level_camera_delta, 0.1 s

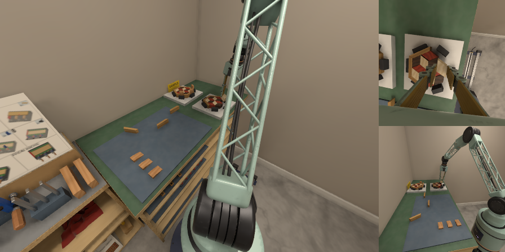R 291 476 937, -10 99 8, 78 12 -61, 35. Base. Head -52 41. Camera 601, 0 66 75, 100 0 0

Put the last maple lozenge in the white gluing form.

R499504501499500500494
